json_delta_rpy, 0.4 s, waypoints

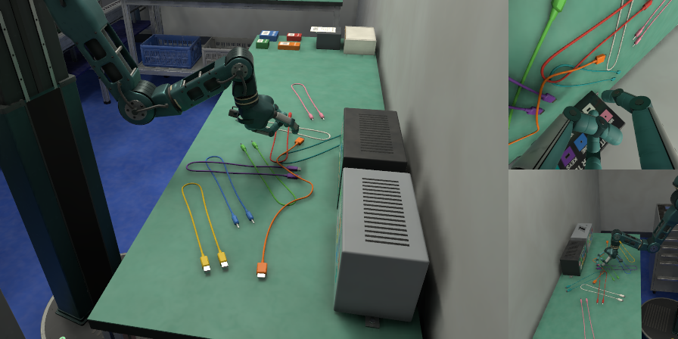R 514 256 940, 49 59 -64, 41 50 77, 35, tips 0 29 106, 20 12 152, -21 12 153. Base. Camera 868 -692 1488, -36 75 -56, 91 42 -1

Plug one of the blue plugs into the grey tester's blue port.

{"arm": {"position": {"x": -7.1, "y": -102.7, "z": 0.0}, "rotation": {"roll": 1.5, "pitch": -0.5, "yaw": -36.3}, "grip": 0.24, "thumb": {"thumb_x": 0.0, "thumb_y": -0.1, "thumb_z": 0.1}, "index": {"index_x": 0.7, "index_y": 0.1, "index_z": 0.2}, "middle": {"middle_x": 0.0, "middle_y": -0.3, "middle_z": 0.0}}, "base": {"forward": 0.1, "left": 0.0, "turn_left": 0.0}}
